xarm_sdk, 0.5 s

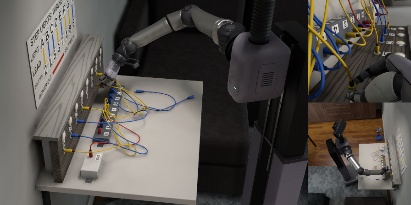R 510 -448 103, 58 -23 -78, 38 93 0, 2, tips 11 28 105, 14 49 106, 6 37 54, -8 35 48. Base. Camera 782 1289 1213, -23 -79 -57, -96 27 2
arm.set_servo_cartesian([509.6, -447.8, 102.5, 179.8, 38.7, 157.7])
arm.set_gripper_position(23)
arm.move_thumb(10.7, 28.4, 104.6)
arm.move_index(13.6, 49.2, 105.9)
arm.move_middle(5.8, 37.2, 54.2)
arm.move_ring(-8.2, 35.4, 48.3)
base.move(0.0, 0.0, 0.0)

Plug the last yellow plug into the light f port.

arm.set_servo_cartesian([516.7, -450.3, 104.2, 179.9, 38.7, 157.7])
arm.set_gripper_position(0)
arm.move_thumb(12.5, 35.7, 102.6)
arm.move_index(14.5, 42.8, 103.8)
arm.move_middle(5.7, 37.0, 54.6)
arm.move_ring(-8.3, 35.3, 48.7)
base.move(0.2, -0.1, 0.0)
